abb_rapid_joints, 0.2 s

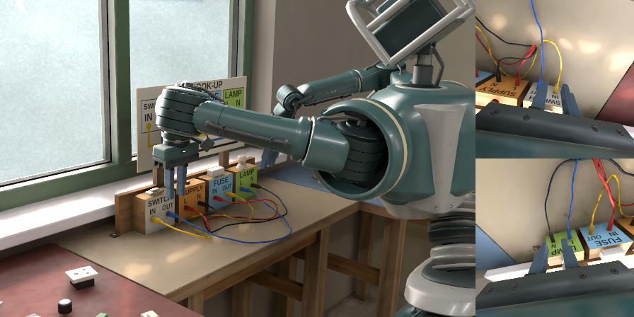R joints 107 41 -112 101 -96 68 -118, 532 -188 121, 32 0 -95, 1 100 0, 26. L joints 103 35 -108 84 -79 79 -133, 535 185 120, 4 -1 -100, 1 100 -1, 26. Torso joints 301. Base. Camera -407 1124 554, 60 -76 -25, -78 -63 3
T_ROB_R: MoveAbsJ [107.2,41.3,-112.3,101.1,-95.7,67.7,-118.4], vmax, fine, tool0;
T_ROB_R: g_MoveTo 26.3;
T_ROB_L: MoveAbsJ [103.2,35.0,-107.9,84.4,-79.3,79.0,-133.4], vmax, fine, tool0;
T_ROB_L: g_MoveTo 25.8;
Set_torso [301.0];
Set_base [0.0,0.0,0.0];

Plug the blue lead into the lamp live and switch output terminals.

T_ROB_R: MoveAbsJ [112.4,51.6,-112.2,108.7,-93.6,71.5,-122.3], vmax, fine, tool0;
T_ROB_L: MoveAbsJ [108.2,44.6,-108.2,93.3,-79.0,82.2,-134.3], vmax, fine, tool0;
